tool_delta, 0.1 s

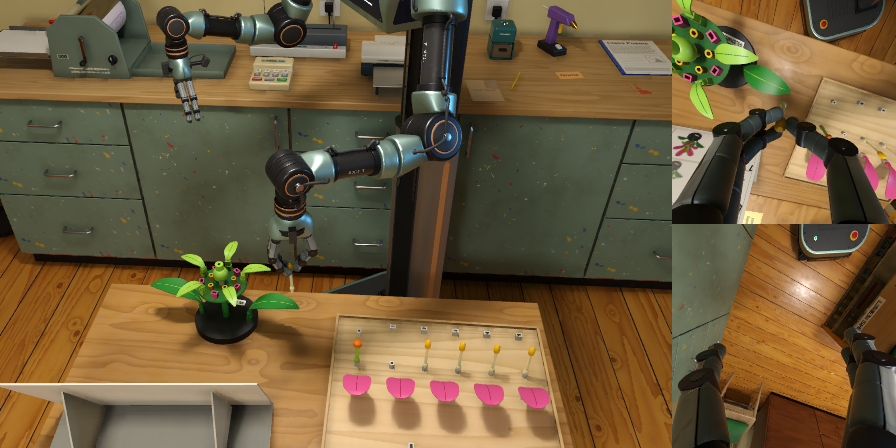R -417 867 1623, 0 100 0, 44 0 -90, 126, tips 0 -75 146, 12 74 147, -12 74 147. L -87 888 981, -2 100 6, 99 1 16, 2, tips 0 10 145, 12 -9 147, -12 -9 146. Base. Camera 1111, 0 62 78, 100 0 0

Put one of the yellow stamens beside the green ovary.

R500500500 L538447476501502522498t500496499i500504499m500503499 B500500500
